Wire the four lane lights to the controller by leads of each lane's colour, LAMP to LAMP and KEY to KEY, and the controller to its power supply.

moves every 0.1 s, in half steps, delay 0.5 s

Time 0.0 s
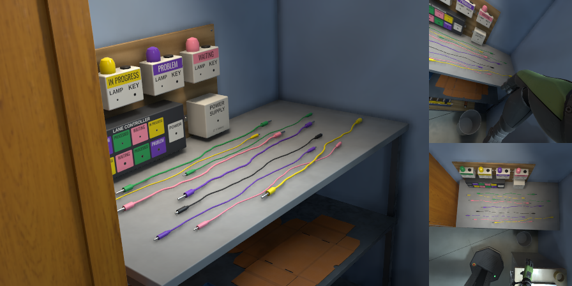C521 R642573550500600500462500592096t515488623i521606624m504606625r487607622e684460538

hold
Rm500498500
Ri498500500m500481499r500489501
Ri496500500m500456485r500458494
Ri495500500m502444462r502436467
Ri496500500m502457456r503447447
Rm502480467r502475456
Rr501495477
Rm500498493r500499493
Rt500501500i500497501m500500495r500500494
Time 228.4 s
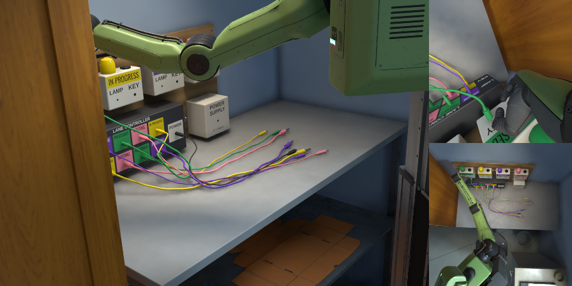C521 R410594579490565575456565438005t518532606i518561607m506543573r490540565e491560549

hold
hold
R500498500
Rt500504500i500496500
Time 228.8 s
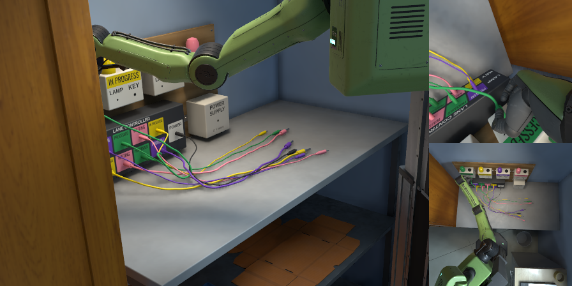C521 R413600585492563577450565442008t518530606i518564608m506543574r490540566e495566551

Rt500505500i501495500
hold
Ri501495500
Rt500497500i500499500
Rt501503497i501495497m500500499r500500498
Rt501513492i502487492m500500497r500500497
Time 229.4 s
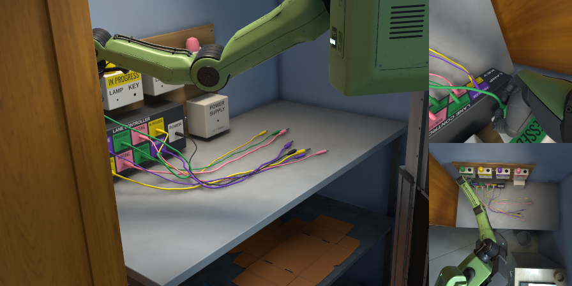C521 R413601586492562578449565443006t518532606i518563608m506543574r490540566e496568552

Rt503522487i504481487
Rt502519489m500500497r500500497
Rt502515492i500487492m500500497r500500497
Rt501513493i501488493m500500497
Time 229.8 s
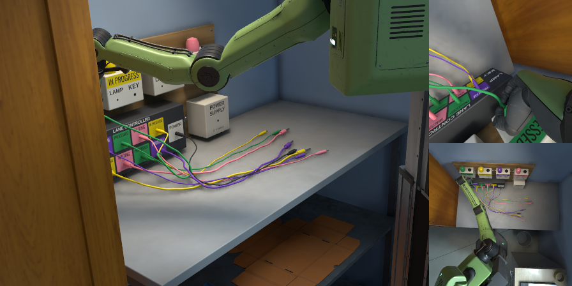C521 R413601586493562578449565443002t518533607i519558608m506543574r490540566e496568552

Rt501511494i502489494m500500497r500500497
Rt501509495i502490495m500500497
Rt501507497i501492497m500500497r500501497
Rt501505498i501494498m500500497r500501497
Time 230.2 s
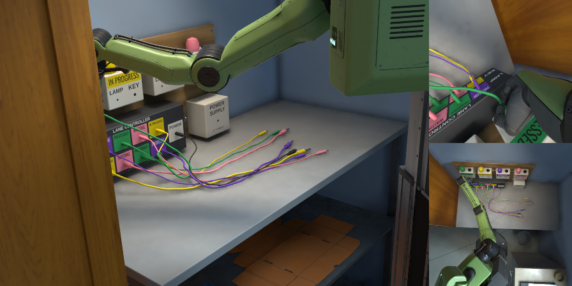C521 R414602586493562578449565443000t518538605i520554606m506543571r490540563e496568552

Rt501504499i501496499m500500497
Rt500503499m500501498r500501498
R495498504t500502499i500497499m500501500r500501500
R492500506t500502499i500498499m500501502r500501502
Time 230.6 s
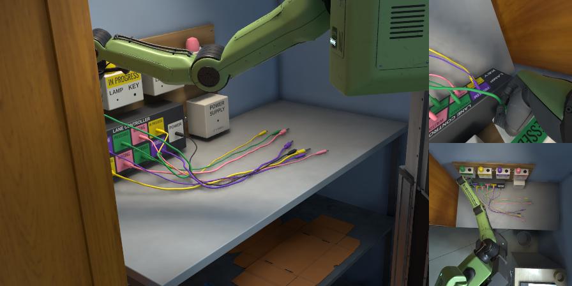C521 R414602586493562578449565443000t518538605i519554606m506544567r490540560e496568552

R491500508t500502499m500500503r500500503
R489500509t500502500m500499504r500499504
R489500512t499501500m500499504
R487498513r500499503
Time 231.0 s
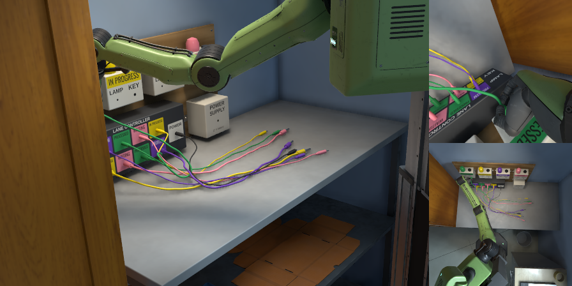C521 R414601585493562578449565443000t518537606i519554608m506544564r490542556e496568552

R487498513i500499500m500500503r500499503
R484498516500500503500i500498500
Rt499502500r500500501
Rt499503500i500497500m500500499r500500499
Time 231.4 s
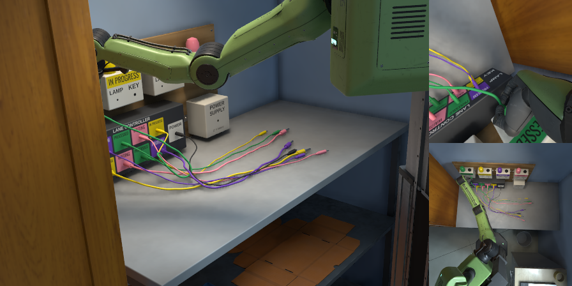C521 R413602586493563578449565443000t519537606i519555608m506544567r490542560e495566552

Ri500497499m500500498r500501498
Rm500500497r500501498
R486498514
R494498508t498500500i499501500m500500501
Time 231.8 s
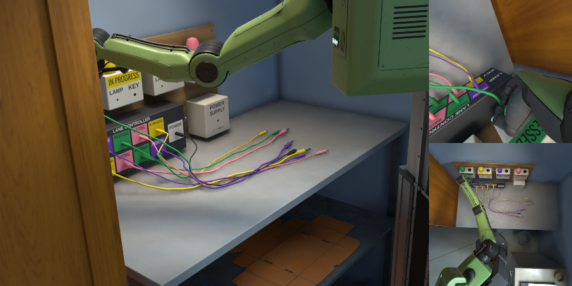C521 R413602586493563578449565443000t519536605i519555607m506543571r490540563e495565552

R500498503501500502500t498495502i498507501m500500504r500499503
R501498502t498491501i498512501m500500502r500499505
R500498500t499490501i499512501m500500502
R501490486i499508500m500500502
R502478472497500500500t500497500m500500503
R495474460496498501500t499500500i499500500
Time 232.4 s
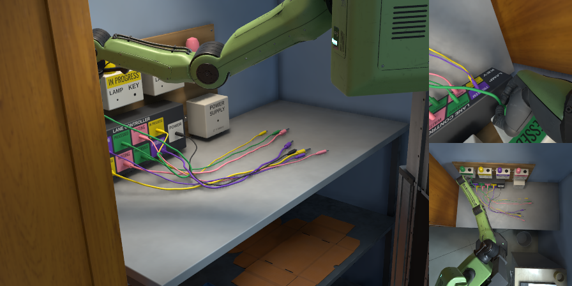C521 R413602586492562578449565443000t519536605i519555607m507543569r490542561e495566552

R488474455494498502500t500501500i500499500
R487480456493498501500
R487482466496498501500
R493488480497498500500
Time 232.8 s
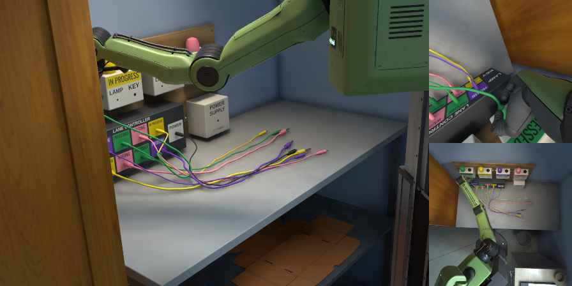C521 R413600584492563578449564443014t517526606i517567608m507543572r490541566e496567552

hold
R500500500500500500500
hold
hold
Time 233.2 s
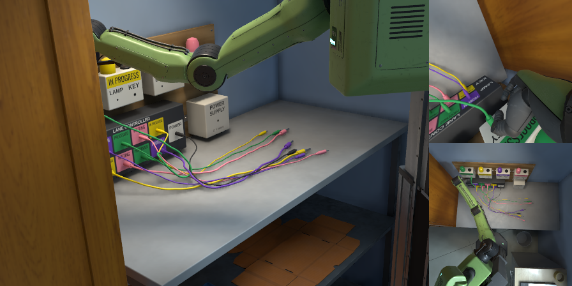C521 R411595575490566575449561439013t517527606i517567608m507543574r490541566e494566548

hold
R514500498495514504500
R529498497492528509500
R540498498489538512500
R546498498487542513500
R549498496486546514500
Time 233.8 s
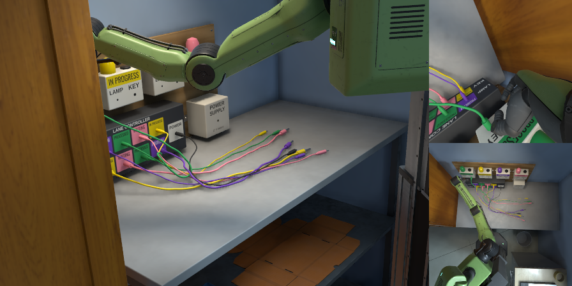C521 R410594574489566574450561439013t517527606i517567608m507543574r490541566e493565547

R550498494487546516500
R549498496487544516500
R544498497489540515500
R537498498491532511500
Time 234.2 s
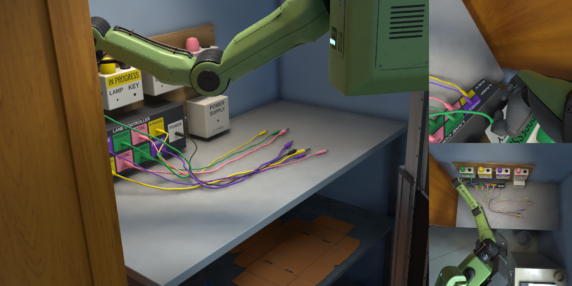C521 R414594573496569572439556444013t517527606i517567608m507543574r490541566e496570548

R527498498494524508500
R516500500497514505500
hold
R500500500
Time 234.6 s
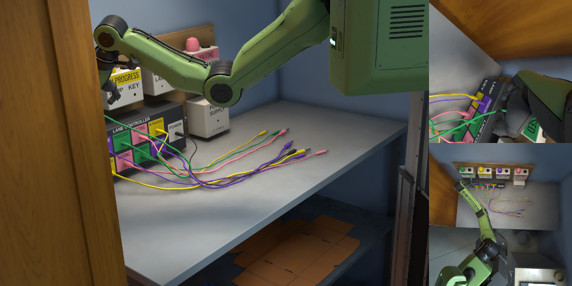C521 R426594572512577563416541465013t517527606i517567608m507543574r490541566e503578552

hold
B500500499
B500500493
B500500482
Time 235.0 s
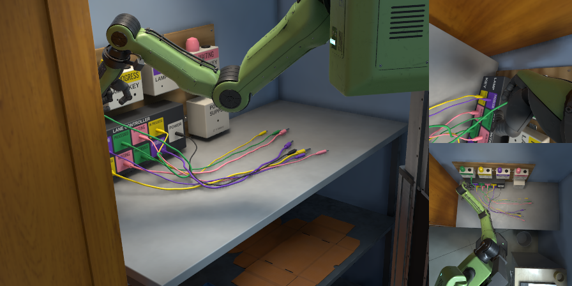C521 R432594571517581556408534479013t517527606i517567608m507543574r490541566e507581554

R501500502 B500500467
B500500454
R503500503 B500500443
B500500435
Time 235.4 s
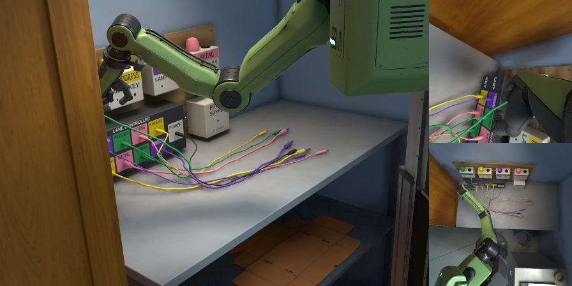C521 R433594572517581556408534479013t517527606i517567608m507543574r490541566e508581554

B500500429
B500500425
B500500423
B500500424
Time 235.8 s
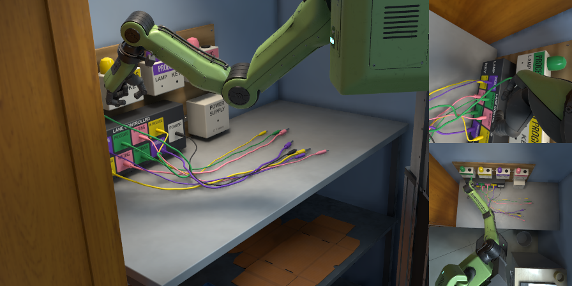C521 R443594587523581554407534489013t517527606i517567608m507543574r490541566e514581561

B500500427
B500500433
B500500441
B500500451
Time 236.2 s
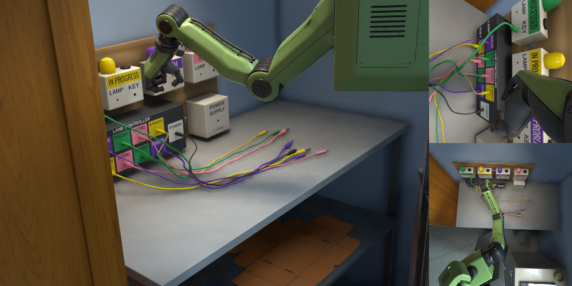C521 R467594615534581548406534509013t517527606i517567608m507543574r490541566e530581574

B500500463
B500500476
R499500498 B500500490
R496500498
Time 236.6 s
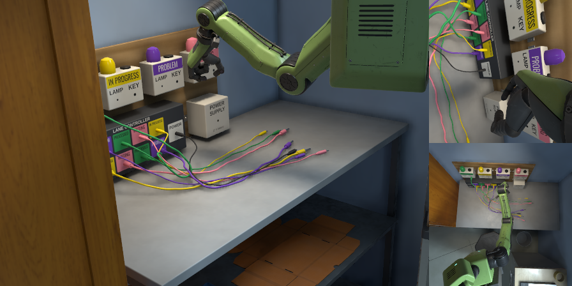C521 R497594638543581539410534529013t517527606i517567608m507543574r490541566e550581584

hold
R500498500
hold
hold
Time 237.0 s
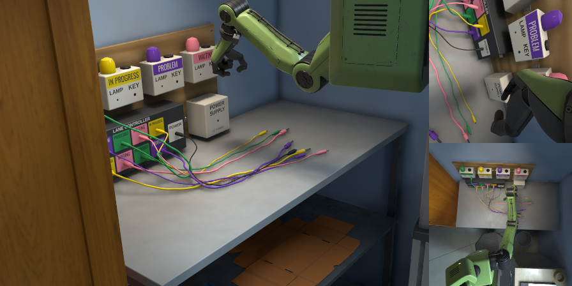C521 R512594646547581535414534537013t517527606i517567608m507543574r490541566e562581587

hold
hold
R509524514504506502500
R520548530507510505500
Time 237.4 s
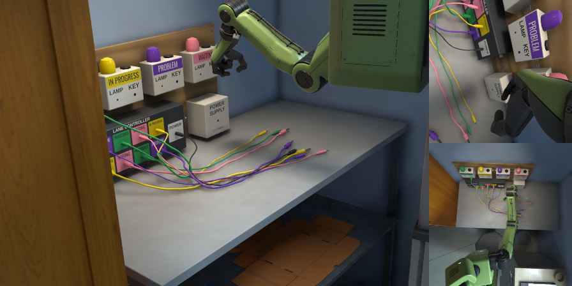C521 R511594645547581535413534537013t517527606i517567608m507543574r490541566e562581587

R529568544509514508500
R533576548511516509500
R537588553512516511500
R540592557513516513500
R542596559513516515500
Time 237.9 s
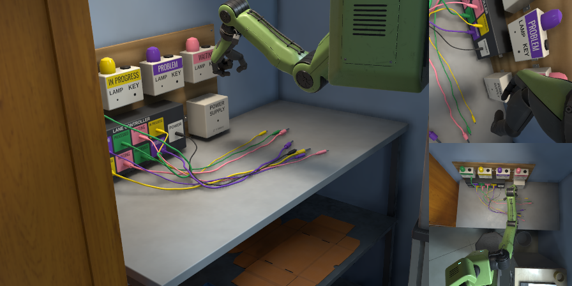C521 R512596646547581535414533539013t517527606i517567608m507543574r490541566e563582587

R543596561511514517500
R542592556511512517500
R538584552509510516500
R532572544507508515500
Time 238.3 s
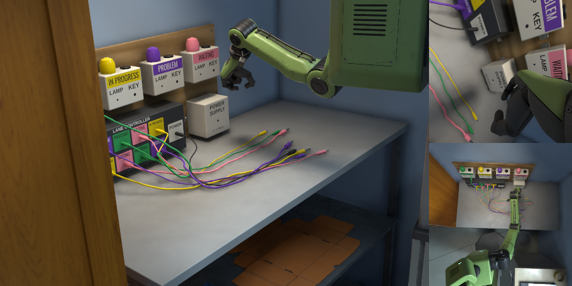C521 R517609655546582535417526549013t517527606i517567608m507543574r490541566e573586588

R528560537506506513500
R522546529505504509500
R517534520504502507500
R509518511
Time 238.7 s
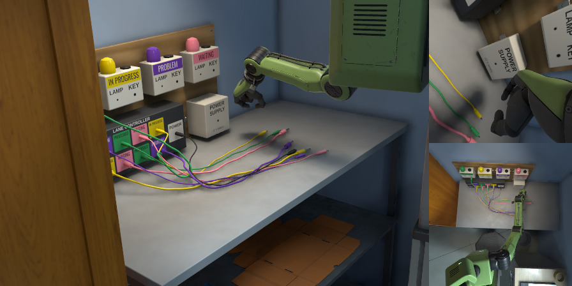C521 R527632669540584537421511560013t517527606i517567608m507543574r490541566e581588588

hold
hold
hold
R499512498497504503500t500501500
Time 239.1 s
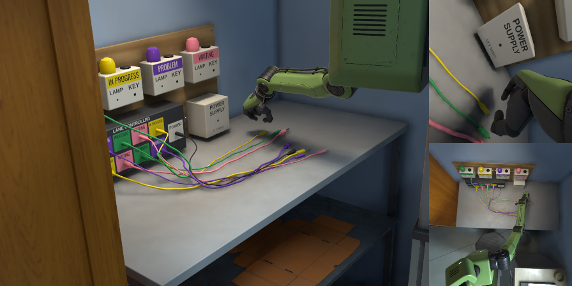C521 R533645677534586539423502564013t517527606i517567608m507543574r490541566e582587589

R497524497494508505500t500504499i501496499r500500499
R496528498493506504500t500502500i500498500r500499500
R497526500t500505498i501495498m500500499r500500499
R499522498498500501500t500498500i500500501m500500501r500500501
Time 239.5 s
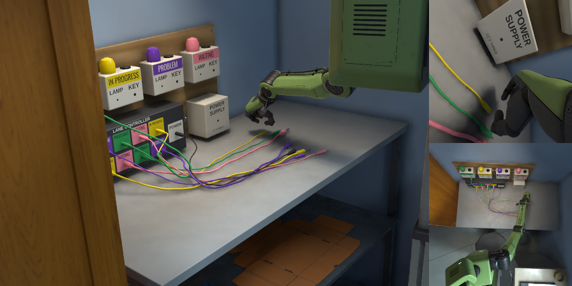C521 R534648679533586539424500564013t517527606i517567608m507543574r490541566e581586590

R500516497t500499500
R502512499t500498501
R500512500498500501500
R497510500
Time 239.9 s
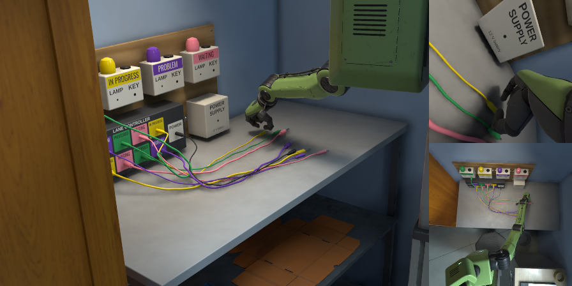C521 R534652679532588535426500567009t517530606i518564607m507543574r490540566e578585590

R497506500
R500504500
R502504499
hold
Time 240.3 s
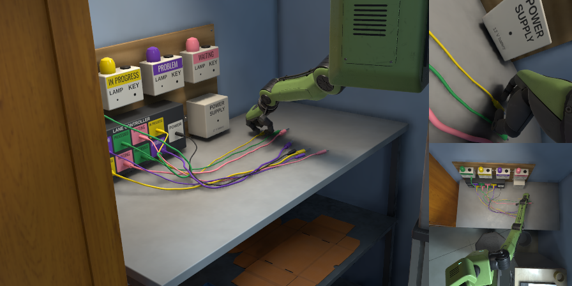C521 R534656678531589534426500567009t517529606i518564608m507543575r490540566e576584591

hold
Ri499501499
hold
hold
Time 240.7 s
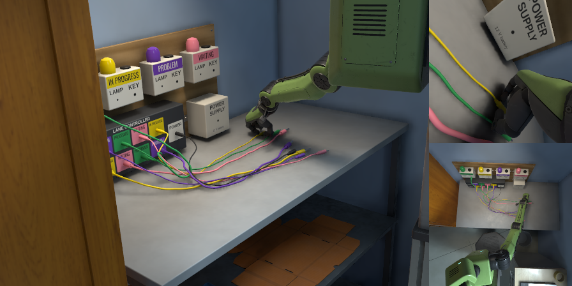C521 R534657678531589534426500567009t517529606i518564608m507543575r490540566e574583591

hold
hold
Ri500500501
hold
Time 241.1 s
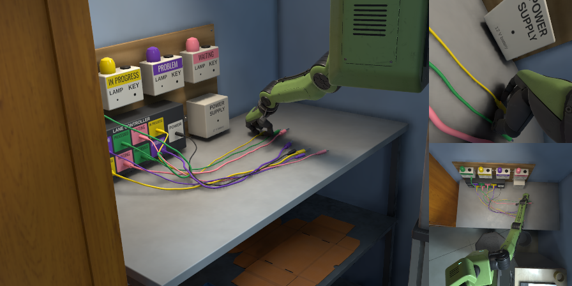C521 R534658678531589534426500567010t517529606i518565607m507543575r490540566e574583591

R500502500t500505500i500496501
R500506500i500495500
hold
R502508499i500495500
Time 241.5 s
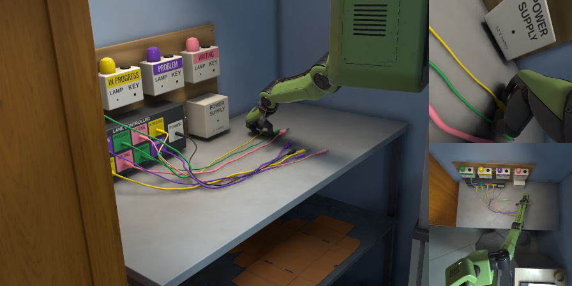C521 R534658678531589534426500567010t517529606i518565607m507543575r490540566e574583591

Ri500496501
Rt500501500i500496501
Rt500502500i500496501
Rt500503500i500496500
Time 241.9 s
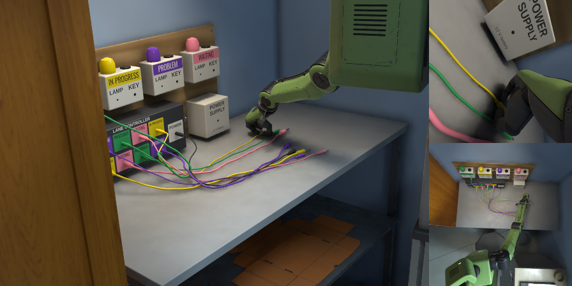C521 R533658678531589534426500567005t517532606i518563608m507543575r490540566e573583591

R506508498t500500499i500499500
R506508498t501503498i501496498m500500498r500500498
R506506498t501507497i501493497m500500497r500500497
R504500499t501508497i501492497
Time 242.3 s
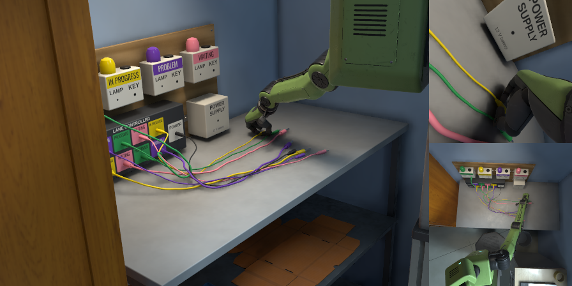C521 R533658678530589534426500567001t517534606i518558607m507543575r490540566e573582591

R504494499m500500497r500500497
R504490499m500500497r500500497
R501486502t501506497i501494497m500500497
R500484500502500499500t501504498i501496498m500500497r500500497
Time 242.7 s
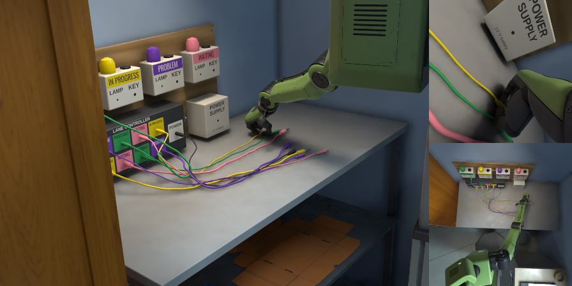C521 R533658678530589534426500567000t517535606i519557607m507543574r490540565e573582591

R498476501m500500497
R498462501502502499500m500500497r500501497
R502452496503500497500
R506450482505494491500
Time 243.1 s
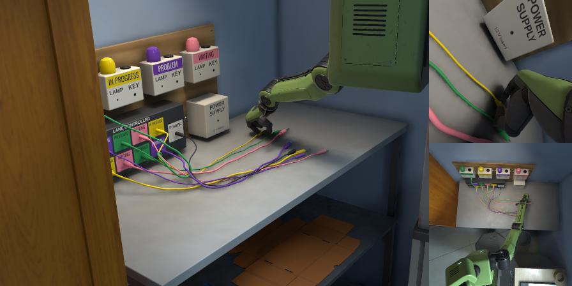C521 R534656678531589534426500567000t517535607i518557608m507544570r490541562e575584591

R510454463504488483500t500504498m500501499r500501500
R513458444504480476500t500505498i501495498m500501499r500501499
R518460428505474472500t500506497i501494497m500501498
R519456416504470468500
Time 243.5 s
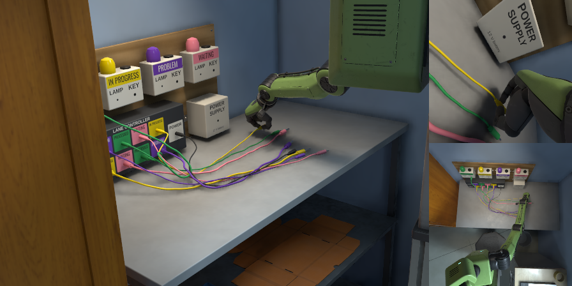C521 R533651678532588535426500568000t518535607i519557608m507544567r490541559e578585590

R521454410503468466500t501507496i501493496m500500498r500501499
R521454410503466466500t501508496
R520458412503466466500
R520460418503468469500
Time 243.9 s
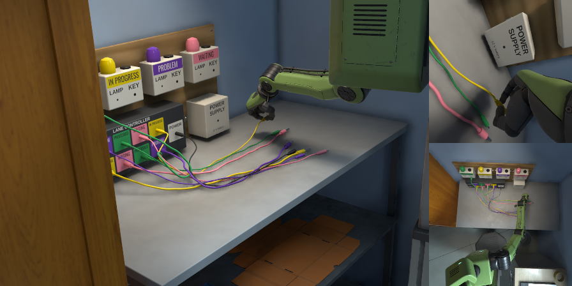C521 R536640670539582542420508559000t518535607i519557608m507544565r490542557e588590587

R518464428501472473500
R514472442500476479500
R509480458500484484500
R505490478498492491500t501507496r500500499
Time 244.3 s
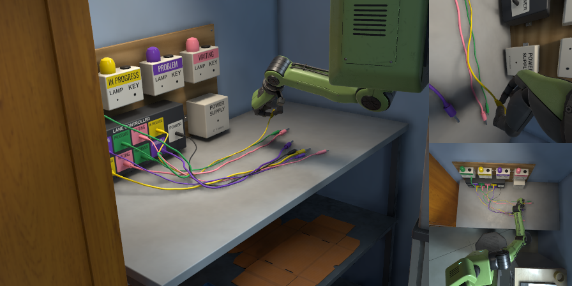C521 R541631654545572553413524542000t518535606i519557608m507545563r490543556e601594580

Rt501505497i501495497
R498500501500500500500t500503498i500496498r500499500
Rm500500501r500499501
Rm500500502r500499502
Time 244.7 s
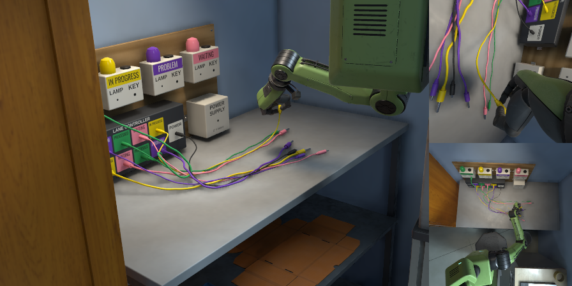C521 R545623639546562564412541524000t518535606i519557608m507545563r490543556e609596576

hold
B500500503
B500500513
B500500530
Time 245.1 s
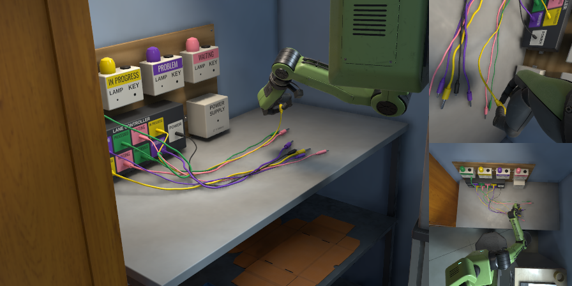C521 R545622636545560566413544520001t518535606i518556608m507545563r490543556e609597575

R496500498 B500500547
B500500560
B500500567
B500500569
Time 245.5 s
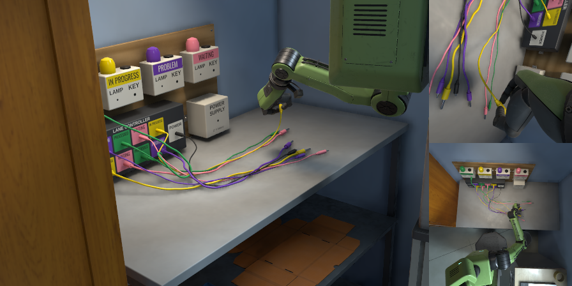C521 R545622636545560566412544520001t518535606i518556608m507545565r490542557e609597575

B500500565
B500500556
B500500543
B500500527
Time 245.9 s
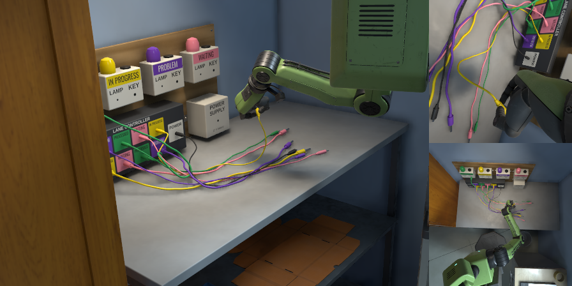C521 R527622630537560571411544509001t518535606i518556608m507545565r490542557e598597577

hold
R503500500
hold
hold
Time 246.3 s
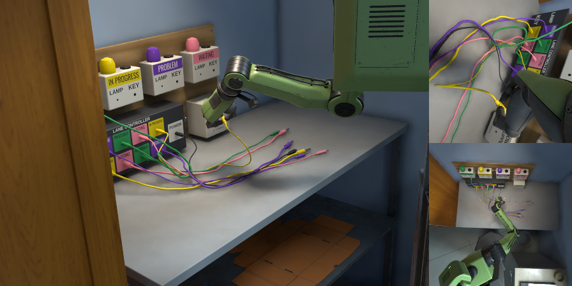C521 R499622615522560577411544491001t518535606i518556608m507545565r490542557e580597578

hold
R468490496498496494500
R435480494495492488500
R406470490491488484500t501504499
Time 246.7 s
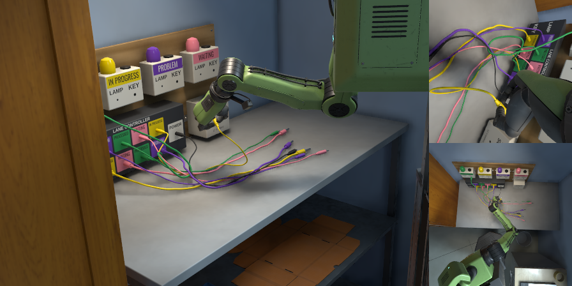C521 R495622612519560577411544488001t518535606i518556608m507545565r490542557e576597577

R392466486489482481500
R381458482488474479500
R377454481488468479500t500505498i501495497
R377454478489464481500t500506497m500500499r500501499
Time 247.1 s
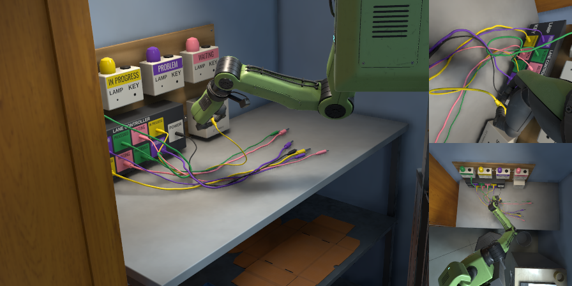C521 R491621612519561577412546486001t518535606i518556608m507545565r490542557e574597576

R383456478491462484500i501494496
R398462481494462487500t501507497i502493496m500500498
R415468483495466488500t501508496i502492495r500500499
R436474486497472490500
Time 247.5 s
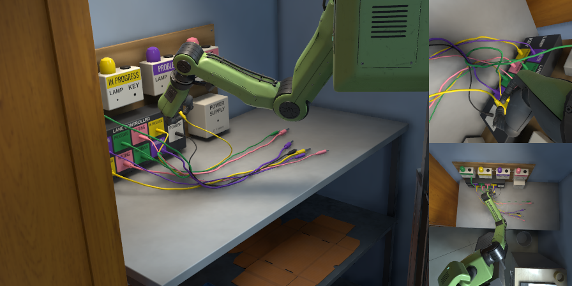C521 R468613609517564575423557470001t518535607i518556608m507545565r490542557e546594570

R453480487498478494500
R472490492
R491496495500496500500t501507497i501493496
Rt500504498i500495497m500501500
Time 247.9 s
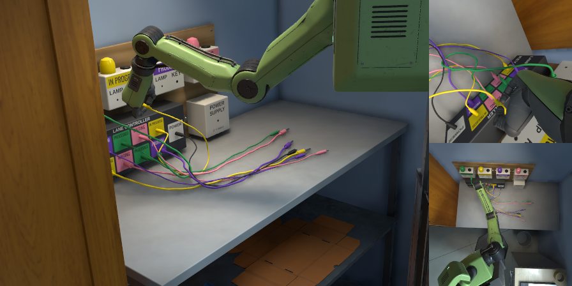C521 R444605605505566575442563448000t518535607i519556608m507545563r490543557e520580564

Ri500496498m500500501r500500501
hold
Rm500499502
R497502503r500499501
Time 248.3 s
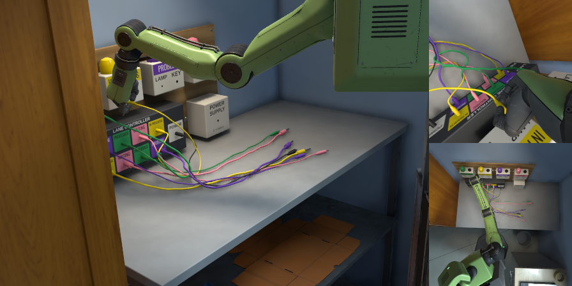C521 R435601603499567574452565441000t518535607i519556608m507545563r490543556e511569562

R492502506498502501500
R488502510500504503500
R488502510
R489500509500502503500
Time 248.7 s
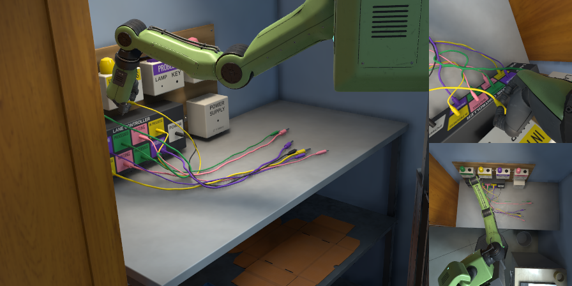C521 R436601603499567574452565441000t518535607i519557608m507545564r490543557e511570562

R491500508
R492500506
hold
R496500501
